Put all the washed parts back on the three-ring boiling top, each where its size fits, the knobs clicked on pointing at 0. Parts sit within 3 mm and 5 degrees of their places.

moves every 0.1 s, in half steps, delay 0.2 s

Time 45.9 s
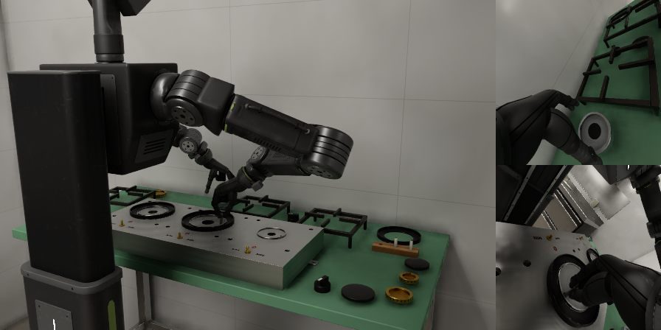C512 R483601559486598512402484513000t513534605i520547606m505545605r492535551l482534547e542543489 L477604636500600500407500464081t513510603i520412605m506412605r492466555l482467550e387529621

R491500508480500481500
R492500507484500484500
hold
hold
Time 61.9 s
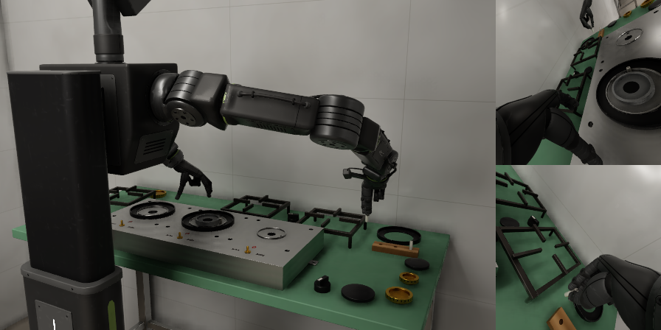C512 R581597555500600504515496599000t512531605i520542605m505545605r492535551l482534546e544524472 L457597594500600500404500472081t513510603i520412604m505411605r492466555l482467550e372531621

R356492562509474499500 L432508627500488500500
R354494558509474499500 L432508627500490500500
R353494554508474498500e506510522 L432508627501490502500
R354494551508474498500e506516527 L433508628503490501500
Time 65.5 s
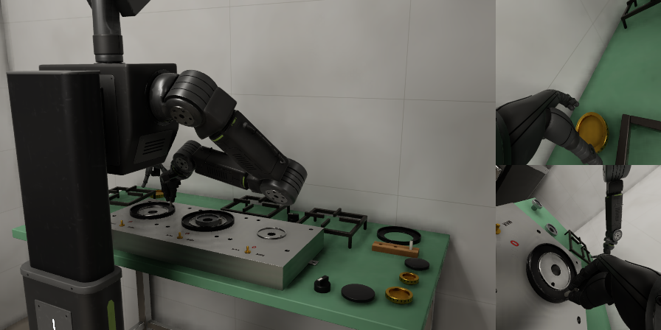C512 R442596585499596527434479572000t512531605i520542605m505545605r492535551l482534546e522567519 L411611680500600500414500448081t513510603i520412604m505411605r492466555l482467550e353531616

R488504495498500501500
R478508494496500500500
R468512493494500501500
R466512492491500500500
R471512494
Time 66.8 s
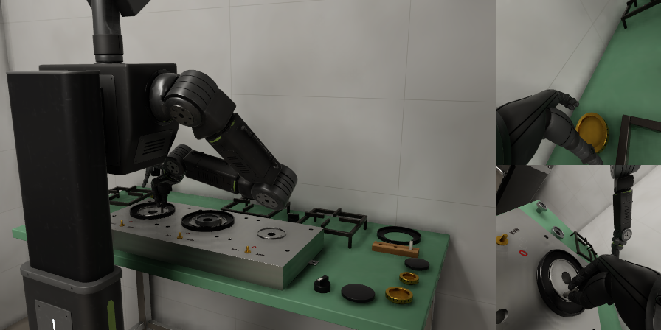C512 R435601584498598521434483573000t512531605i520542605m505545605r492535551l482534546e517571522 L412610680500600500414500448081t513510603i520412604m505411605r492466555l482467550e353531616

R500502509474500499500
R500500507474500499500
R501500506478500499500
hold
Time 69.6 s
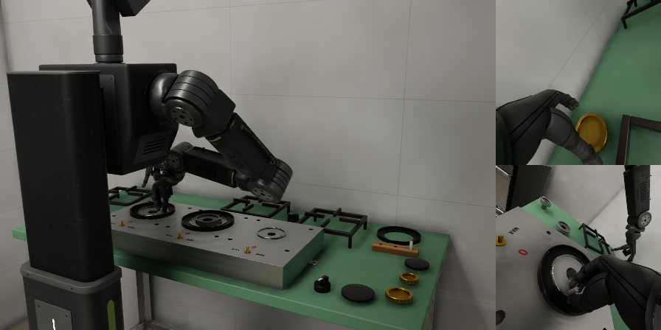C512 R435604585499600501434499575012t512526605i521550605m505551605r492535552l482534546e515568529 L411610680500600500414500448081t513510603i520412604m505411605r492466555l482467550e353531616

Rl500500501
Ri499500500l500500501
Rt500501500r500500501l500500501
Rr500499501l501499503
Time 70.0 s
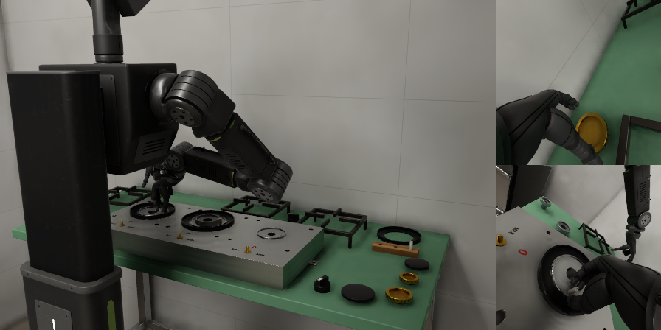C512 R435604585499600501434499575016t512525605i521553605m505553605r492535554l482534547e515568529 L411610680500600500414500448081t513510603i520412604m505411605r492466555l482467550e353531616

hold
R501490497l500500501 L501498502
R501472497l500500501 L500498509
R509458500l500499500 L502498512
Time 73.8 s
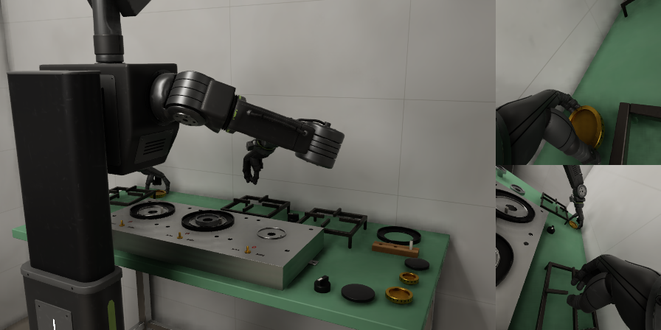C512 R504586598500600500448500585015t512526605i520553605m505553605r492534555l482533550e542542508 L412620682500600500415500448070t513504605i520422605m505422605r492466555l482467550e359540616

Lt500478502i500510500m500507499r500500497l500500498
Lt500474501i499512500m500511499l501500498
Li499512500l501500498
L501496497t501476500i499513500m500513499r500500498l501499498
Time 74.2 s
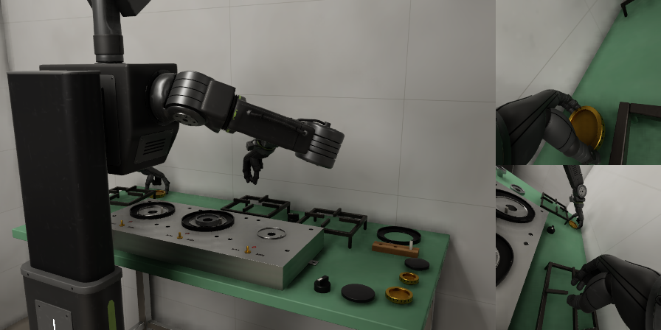C512 R504586598500600500448500585015t512526605i520553605m505553605r492534555l482533550e542542508 L412620682500600500415500448067t513503605i520424605m505424605r492466554l482467549e359540616

L500478496500502500500r500500498e497482506
L502456492r500500498l500500498
L509426479500504500500r500500498l500500498
L517408461500506500500
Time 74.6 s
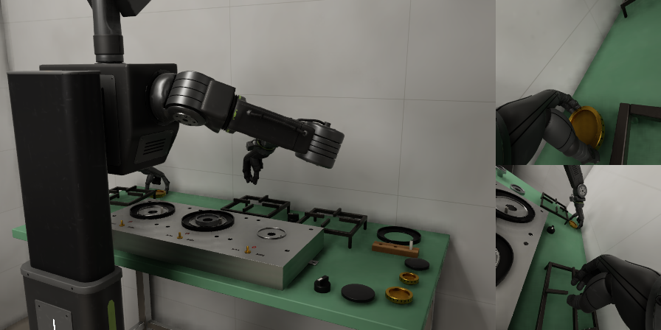C512 R504586598500600500448500585015t512526605i520553605m505553605r492534555l482533550e542542509 L412619682500600500415500448065t513502605i520424605m505424605r492466551l483466547e359539616

L532404431500508500500m500512498r500500498l500500498
L543414406500510500500e458418499
L555434386500510500500e472424500
L559454374499512498500t502476500r500499499l500499499e484438500
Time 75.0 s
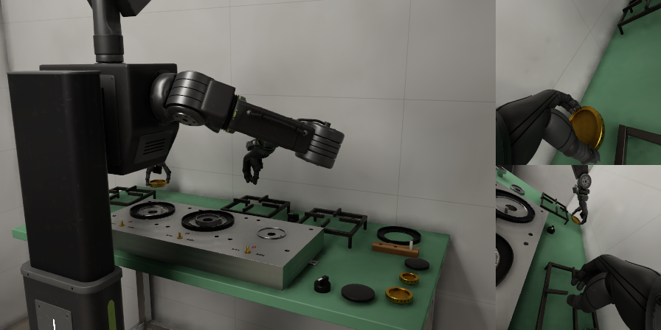C512 R504586598500600500448500585015t512526605i520553605m505553605r492534555l482533550e542542508 L415606676500600501413500451065t513502605i520424605m505424605r492466549l482466544e352529617

L564472367497512499500e497456502
L565482364497512499500
L564486362497510499500
L564488362499510498500r500499499l500499499
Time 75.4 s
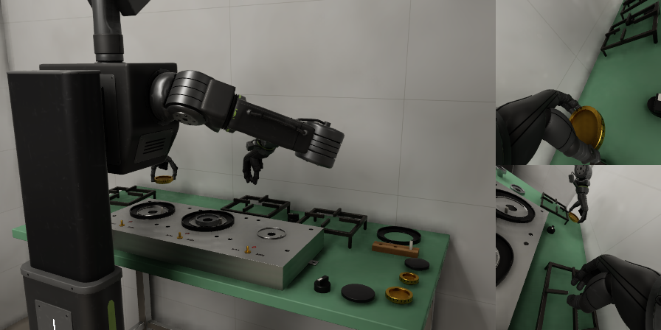C512 R504586598500600500448500585015t512526605i520553605m505553605r492534555l482533550e542542508 L425599658500600501410500456065t514502605i520424605m505425605r492465548l482466543e348518616

L564490362499510498500
L566490366499510498500
L566492366499512498500
L564492367500512500500
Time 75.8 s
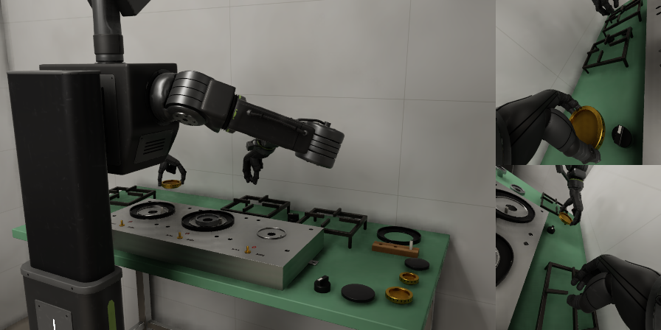C512 R504586598500600500448500585015t512526605i520553605m505553605r492534555l482533550e542542509 L434598639500600500408500461065t514502605i520424605m505425605r492465547l482465543e348518616

L564492367499512498500e559530515
L564490367499510498500e571532515
L564490367499510498500e580532514
L564492367499510498500e589538511
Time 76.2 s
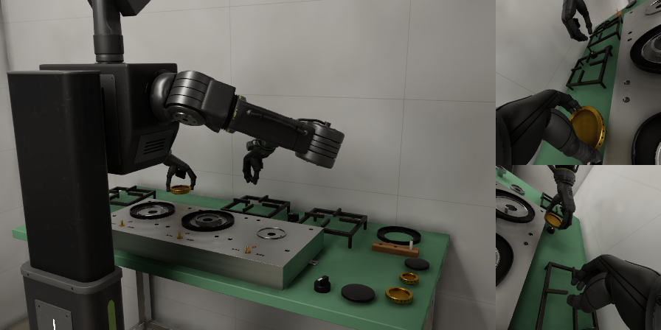C512 R504586598500600500448500585015t512526605i520553605m505553605r492534555l482533550e542542509 L446597616500600500406500467065t514502605i520424605m505425605r492464547l482465542e354524618

L563492365499510498500t499476500r499499500e599538508
L563492365499510498500
L561492366499512498500
R499498498 L561492369500512500500
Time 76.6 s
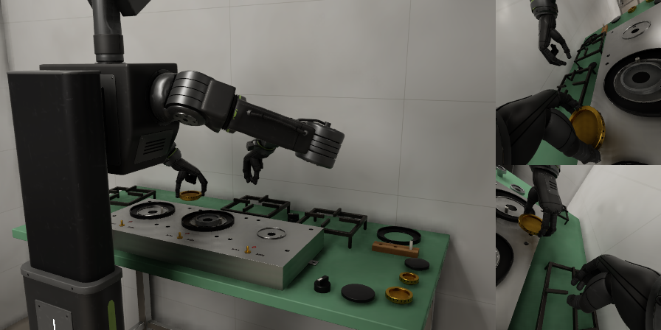C512 R504586598500600500448500585015t512526605i520553605m505553605r492534555l482533550e542542509 L457596595500600500404500472065t513502605i520424605m505425605r492464547l482464542e367529620

L557496378500510500500
L549502392500508500500e605536474
L537510416499506498500
L526516441499506498500
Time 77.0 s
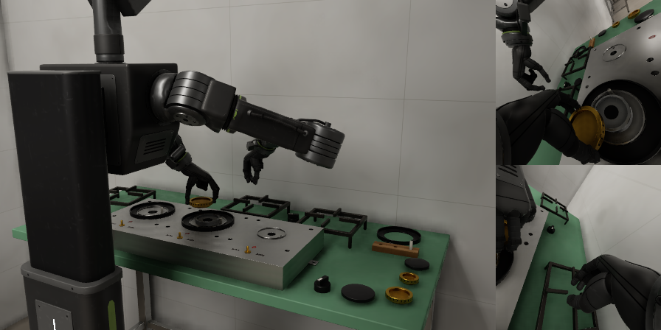C512 R504586598500600500448500585015t512526605i520553605m505553605r492534555l482533550e542542509 L467596575500600500403500478065t513502605i520424605m505424605r491464547l481464542e386536619

L513514467
L504506484
Lt502476500i498513500
hold
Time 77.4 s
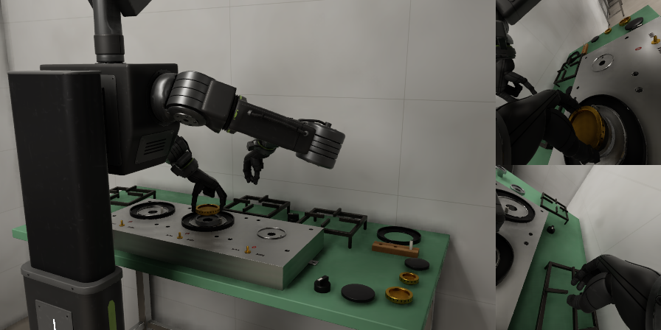C512 R505586598500600501448499585015t512526605i520553605m505553605r492534555l482533550e542542509 L472598566500600500402500481065t513502605i520424605m505424605r491464547l481464542e397541616

hold
L497498499
hold
L496500500
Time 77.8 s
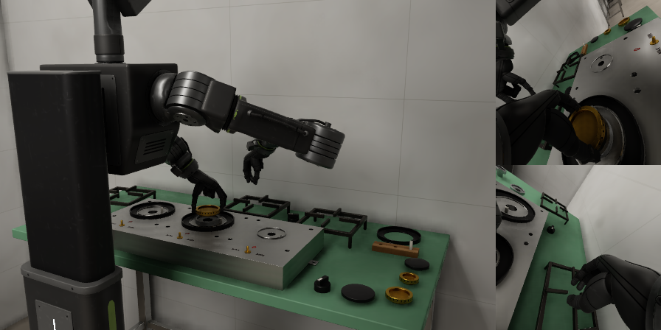C512 R505586598500600501448499585015t512526605i520553605m505553605r492534555l482533550e542542509 L472598566500600500402500481065t514502605i519424605m505425605r491464547l481464542e397542615

L494500501
hold
hold
Lt500476500
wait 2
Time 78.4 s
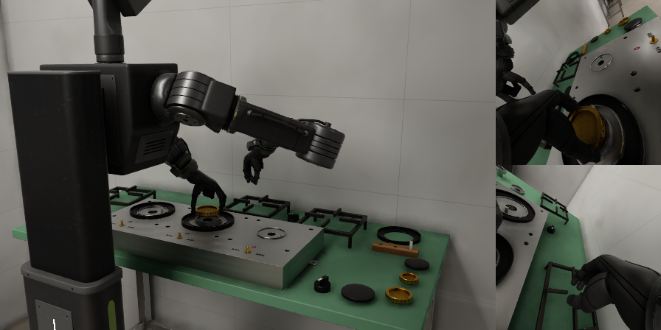C512 R505586598500600501448499585015t512526605i520553605m505553605r492534555l482533550e542542509 L471599566500600500402500481065t514502605i519424605m505425605r491464547l481464542e396542616

L498504501
L500510500
L500514500
L499516498
L499516498
L497516499
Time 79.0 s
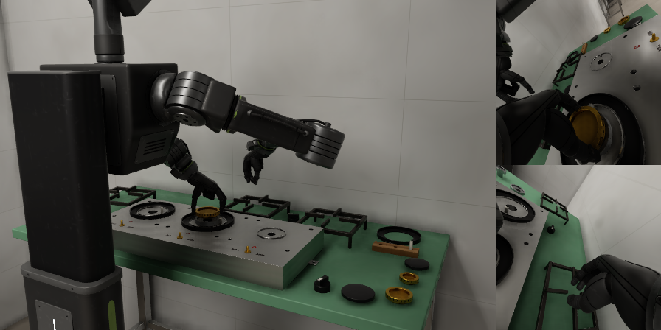C512 R505586598500600501448499585015t512526605i520553605m505553605r492534555l482533550e542542509 L472600566500600500402500481065t513502605i519424605m505425605r491464547l481464542e396543615

L497512499t499477500i499513500
hold
hold
hold
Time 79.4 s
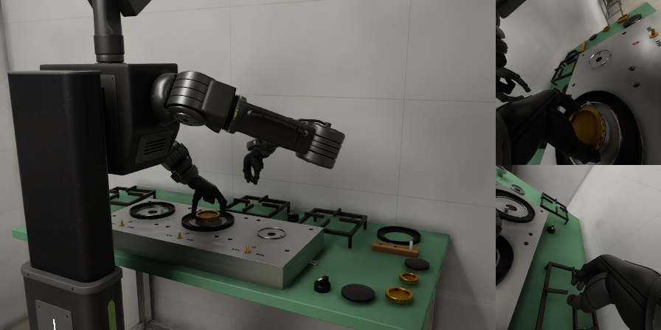C512 R505586598500600501448499585015t512526605i520553605m505553605r492534555l482533550e542542509 L472603566500600500402500481065t513502605i519424605m505425605r491464547l481464542e396545615

Lt500488501i500506500m500506500
Lt501500500i500499500m500500501
L497498499t500501500m500499500
Lt500501500i500498500m500498500
Lt500501500i500498500m500498499
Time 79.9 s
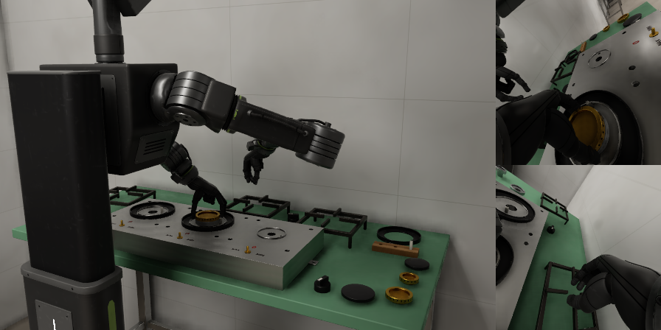C512 R505586598500600501448499585015t512526605i520553605m505553605r492534555l482533550e542542509 L472603566501600500402501481068t513504604i520424605m505424606r491464547l481464542e396545614

Lt500502500i500497500m500497500
Lt500505499i500492500m500491500r500502502l500501503
Lm500492500r500501502
Lt500501500r500502505l501502505
Lt500498501r500500504l500501502
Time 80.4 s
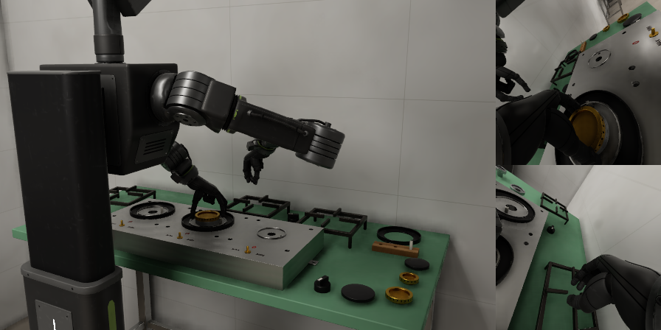C512 R504586598500600501448499585015t512526605i520553605m505553605r492534555l482533550e542542509 L472603566500600500402500481076t513507604i520419606m505419606r491464547l481465543e396545615

L497496499r500500502l501502503
L497480502r500500502l501501502
L491460508l501501502e496468514
L470452533500502500500
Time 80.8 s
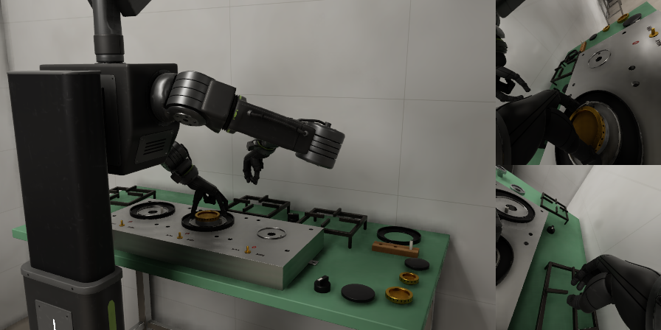C512 R505586598500600501448499585015t512526605i520553605m505553605r492534555l482533550e542542509 L472603566500600500402500481081t513507604i520414605m505414605r491465552l482467548e396545615

R496500500t500498500i500502500m500502500 L447454560500504500500r500500502l500500501
R479504507t500492500i500508500m500508500 L426466588
R459508517499502498500t500487500i500513500m500513500 L412476603500506500500
R434516529499504498500t500483500i500516500m500516500 L405482612500506500500e352430515
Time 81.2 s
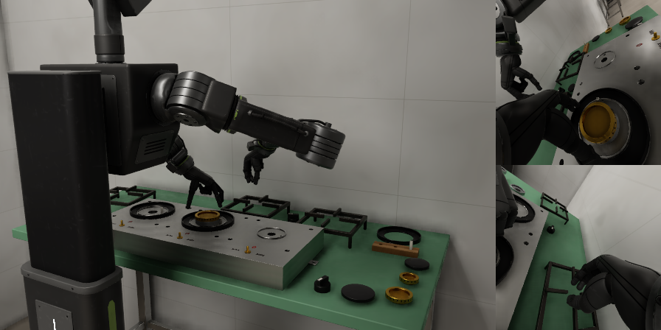C512 R505586598500600501448499585015t512526605i520553605m505554605r492534555l482533550e542542509 L468597570500600500402500482080t513507604i520414605m505414605r491466554l482468549e391539618

R413522538500506500500 L403486616501506502500
R398528547500508500500 L403486616500506500500
R386532551500508500500 L404486617500506500500
R379534555500510500500 L404486617500506500500
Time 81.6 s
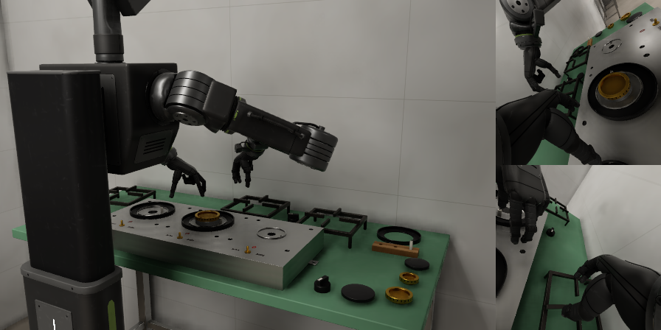C512 R494589603500600500449500586049t512508605i520570606m505570605r492534555l482533550e539545514 L452594589500600500401500485080t513507604i520414605m505414605r491466555l482468550e368529621

R377534554502508499500e433540589 L405486616500506500500
R375534555502508499500 L405486616500506500500e404450461
R377534554502508499500 L405486616e412472456
R377534554503510501500 L405486616500506500500e422486457
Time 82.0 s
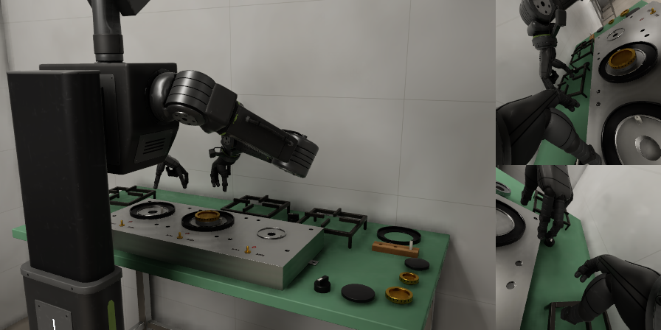C512 R476595611500600499454501589052t512507605i520571605m505571605r492534555l482533550e530552527 L436592608500600500401500489080t513507604i520414605m505414605r491466555l482468550e348518616

R377534554503510501500 L404486615501506502500
R377534554503510501500 L406486614503508501500
R380534552502508499500 L406486614
R389532547500508500500 L406486614500508500500
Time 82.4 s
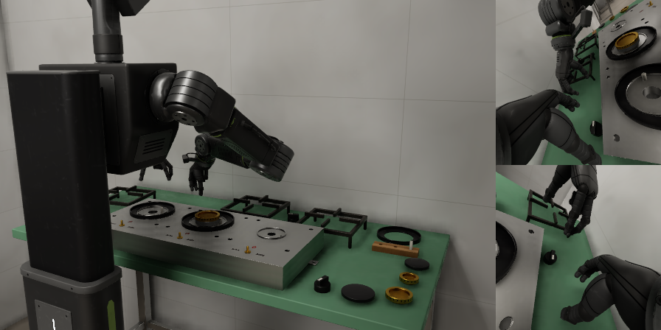C512 R456601620500600500458500591052t512507605i520571605m505571605r492534555l482533550e516558540 L421590627500600499400500492080t513507604i520414605m505414605r491466555l482468550e334515609

R402528542 L407486611500508500500
R425520534503506501500 L414486604
R445514525503504501500 L424488592502506499500
R468508512 L439488574
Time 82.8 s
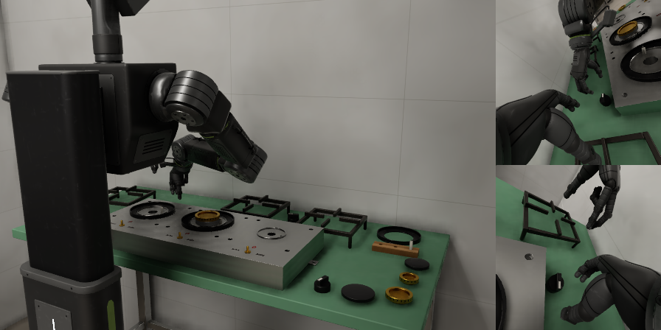C512 R438606628500600499462501592052t512507605i520571605m505571605r492534555l482533550e500561550 L405588645500600499400500495080t513507604i520414605m505414605r491466555l482468550e329516604

L455490554e510498510
L474494531501502502500
L487496514
hold
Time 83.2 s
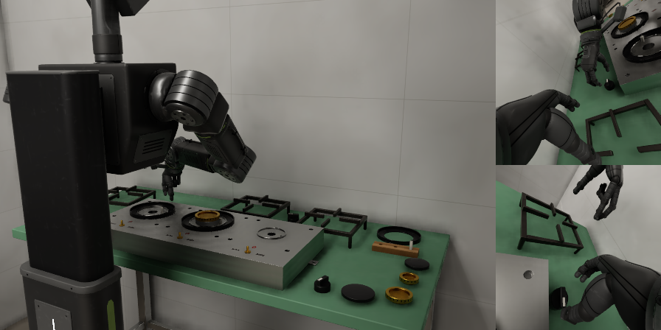C512 R433607630500600500463500593052t512507605i520571605m505571605r492534555l482533550e492562552 L396587656501600500400501497080t513507604i520414605m505414605r491466555l482468550e329517604

hold
hold
hold
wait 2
L504498495
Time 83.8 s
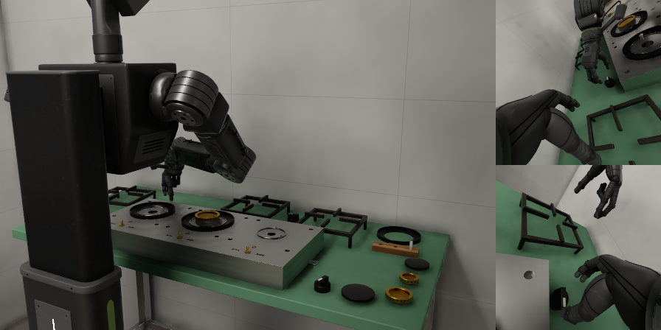C512 R433607630500600500463500593052t512507605i520571605m505571605r492534555l482533550e492562552 L394587658500600500400500498080t513507604i520414605m505414605r491466555l482468550e330516605

L505496493
hold
hold
L501498497
hold
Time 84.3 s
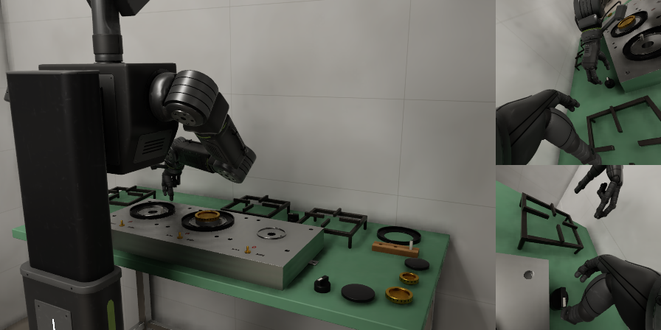C512 R433607630500600500463500593052t512507605i520571605m505571605r492534555l482533550e492562552 L395586658500600500400500498080t513507604i520414605m505414605r491466555l482468550e330516605

hold
R501510497e503488510
R501522497e504486511
R501534497e499488510
R502540499e496492509
R501542497e493492508
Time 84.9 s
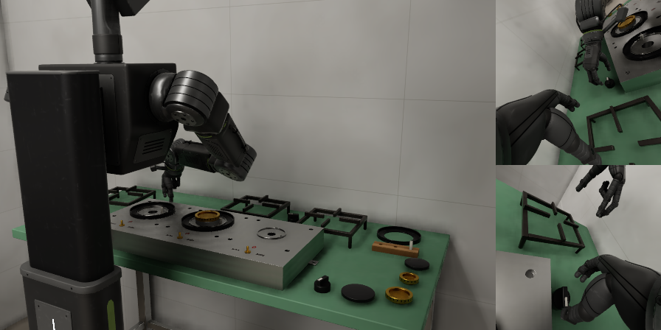C512 R432610630500600500463500593052t512507605i520571605m505571605r492534555l482533550e493561553 L395587658500600500400500498080t513507604i520414605m505414605r491466555l482468550e330516605

R501542497t500502500i500498500m500497500e492496507
R501538497t500504500i500496500m500495500
R501534497i500495500m500495500
R501522497t500504500i500495500m500495500
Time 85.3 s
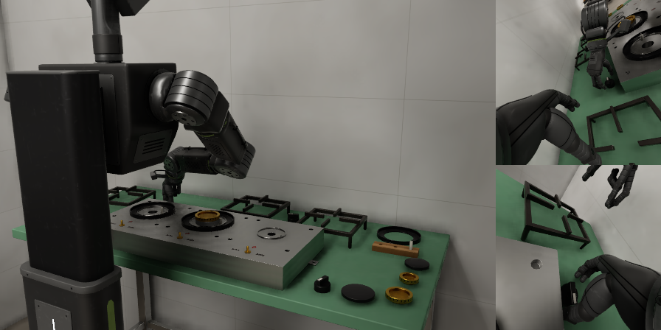C512 R433617630500600500463500593050t512507605i520570605m505570605r492534555l482533550e492559554 L395587658500600500400500498080t513507604i520414605m505414605r491466555l482468550e330516605

R501512497t500504500i500495500m500495500
Rt500504500i500495500m500495500
Rt500504500i500495500m500495500
Rt500504500i500495500m500495500
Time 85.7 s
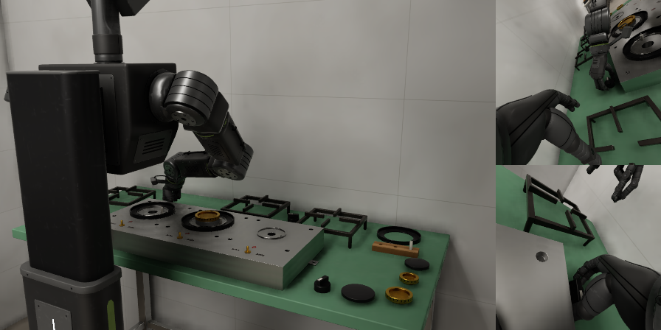C512 R433620630500600500463500593039t512512605i520564606m505564605r492534555l482533550e491560554 L395587658500600500400500498080t513507604i520414605m505414605r491466555l482468550e330516605

Rt500505500i500494500m500495500
Rt500500499i500494500m500499500
Rt500505499i500498499m500498499
Rt501513498i500495499m500495498r500500499l500500498
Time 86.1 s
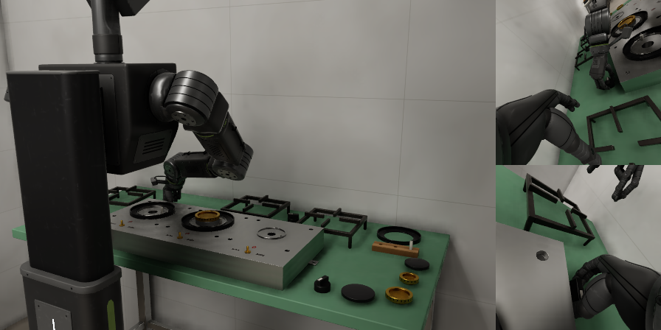C512 R433620630500600500463500593032t512514605i520559606m505559606r492534555l482533550e491560554 L395587658500600500400500498080t513507604i520414605m505414605r491466555l482468550e330516605

Rt502520496i499493498m500492497r500500497
R501494497t502515497i499494498m500494498l501500498
R501478497t501515497i499491498m500492498l501501498
R501456497r500500498
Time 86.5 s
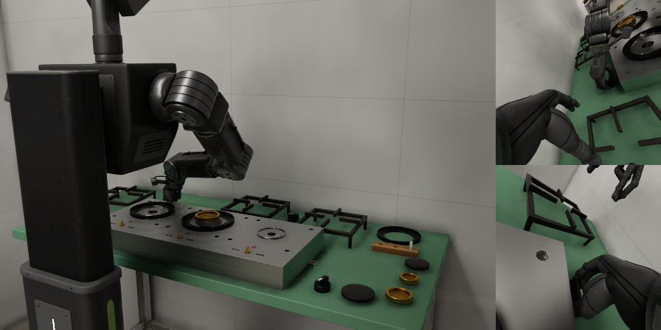C512 R433620630500600500463500593030t512516604i520559606m505559605r492534554l482533549e491561554 L395587658500600500400500498080t513507604i520414605m505414605r491466555l482468550e330516605

R501430497t501515497r500500498l500500498
R501410497t501516497m500492497r500500498l500500498
R501400497r500500498
R501400497t502518496i498490497m500491497r500500498l500500498
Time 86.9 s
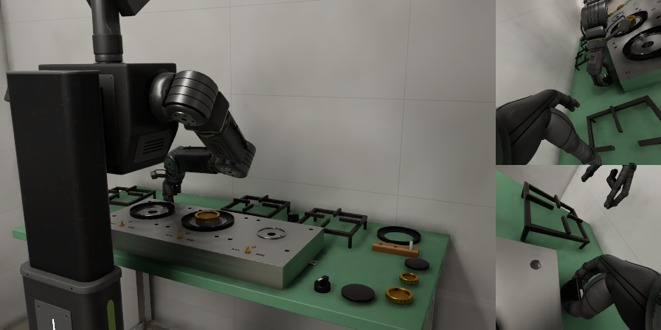C512 R433613630500600500463500593030t513516604i521558606m505558605r492534551l482534546e493559554 L395587658500600500400500498080t513507604i520414605m505414605r491466555l482468550e330516605

R501416497t502520495m500491497e515464519
R499434498t502521495i498489497r499501498l500500498e511468515
R500460496l500501499
Rl500501499
